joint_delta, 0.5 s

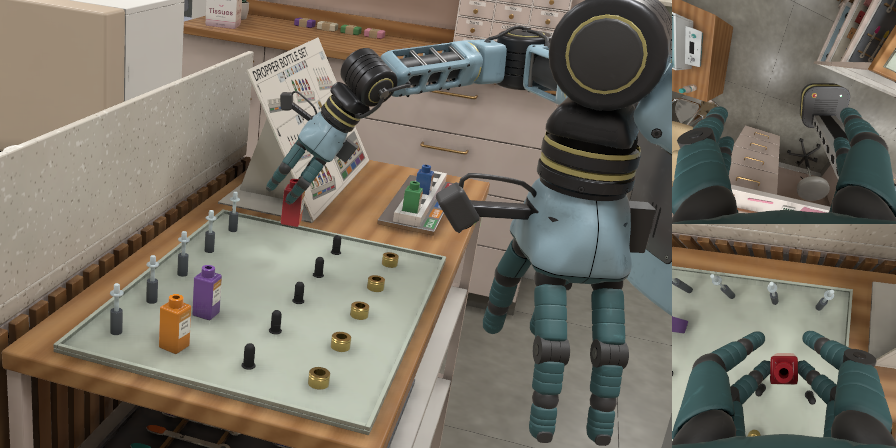R joints 89 83 -94 115 -115 64 -41, 516 -391 994, 50 -10 -86, -20 -98 0, 38, tips 19 -27 131, 19 27 131, -19 21 131, -19 -21 131. L joints 159 85 -130 112 -74 115 -62, 358 403 1162, 0 0 -100, 0 -100 0, 112, tips 19 66 131, 19 -66 131, -19 -66 131, -19 66 131. Torso joints 724. Base. Camera 564 903 1459, -10 -92 -38, -99 6 10

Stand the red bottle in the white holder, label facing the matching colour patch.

R527746510521612477270501t500500500i500500500m500488496r500512496 L505499494500500498500500 B500500500
